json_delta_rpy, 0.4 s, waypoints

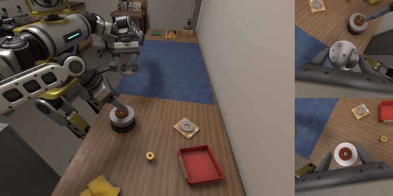R 400 -190 140, 43 35 -83, 64 -77 1, 76. L 362 13 161, 23 -46 -86, -89 -45 0, 86. Base. Camera 602 -555 502, -19 73 -65, 97 26 1

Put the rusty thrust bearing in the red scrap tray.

{"right": {"position": {"x": -1.6, "y": 0.6, "z": -56.4}, "rotation": {"roll": 0.7, "pitch": -0.1, "yaw": 0.0}}, "left": {"position": {"x": -1.2, "y": 6.6, "z": 1.0}, "rotation": {"roll": -0.1, "pitch": 0.0, "yaw": 0.1}, "grip": 0.69}}
